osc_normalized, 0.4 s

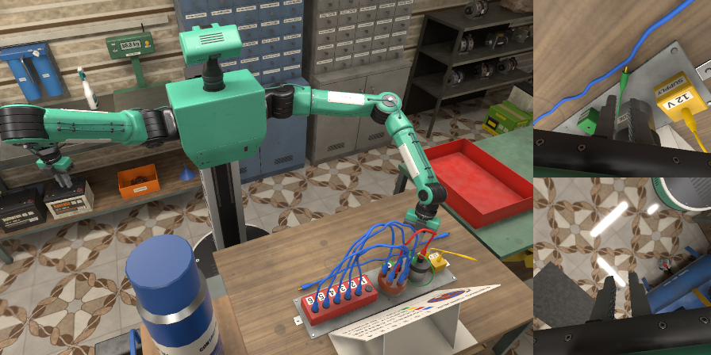R -38 -617 240, 1 0 -100, 50 87 0, 17. L 618 550 81, 16 -21 -96, 79 62 0, 16. Base. Camera 1214 -220 1128, -72 25 -65, 35 93 -3

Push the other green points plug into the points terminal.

[-0.001, 0.002, 0.001, 0.000, 0.000, 0.000, 0.69, 0.000, 0.003, -0.019, 0.000, 0.000, 0.000, 0.71, 0.000, 0.000, 0.000]
